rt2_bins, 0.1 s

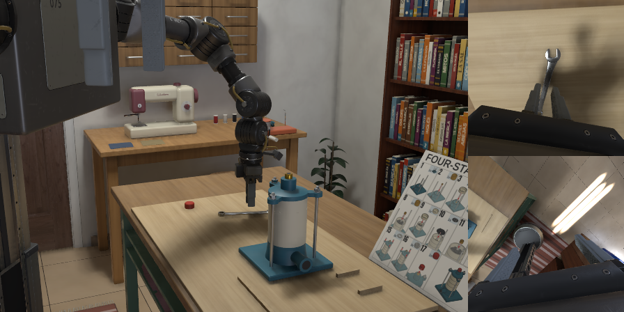R 425 -434 537, 0 0 -100, 0 -100 0, 110. L 352 548 54, 0 0 -100, 36 -93 0, 22. Base. Camera 622 -879 579, -21 94 -26, 98 22 0

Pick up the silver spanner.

0 128 128 128 128 128 128 0 128 128 122 128 128 128 205 128 128 128
